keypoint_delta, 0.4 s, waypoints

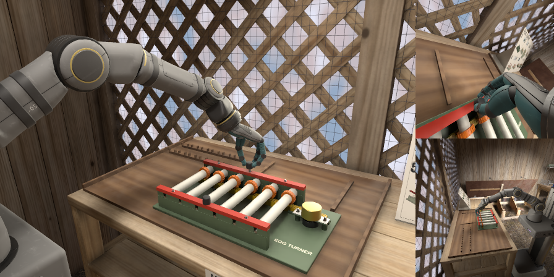R 99 341 760, 0 100 4, 99 0 -11, 12, tips 12 24 104, 18 48 106, 4 49 105. Base. Camera 1300, -1 34 94, 100 4 0

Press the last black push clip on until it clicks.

R501506499511501500488501503t501509498i500493498m500498500 B500500500
